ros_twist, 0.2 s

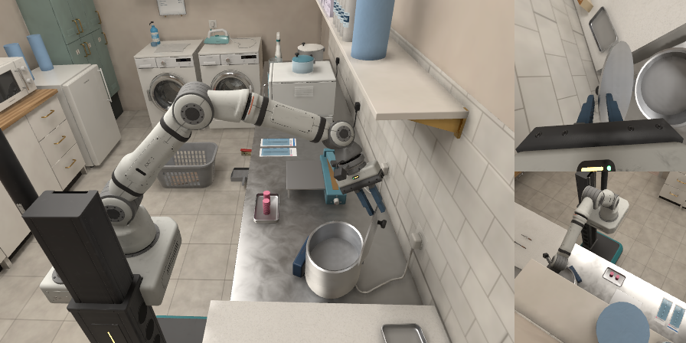R 9 -736 306, -40 -47 -79, 22 79 -58, 21. Camera -679 -495 918, 81 8 -58, 6 -100 -6

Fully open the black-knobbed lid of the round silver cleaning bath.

twist: {linear: {x: -0.037, y: -0.078, z: -0.007}, angular: {x: 0.07, y: -0.03, z: 0.12}}
gripper: {position: 0.021}
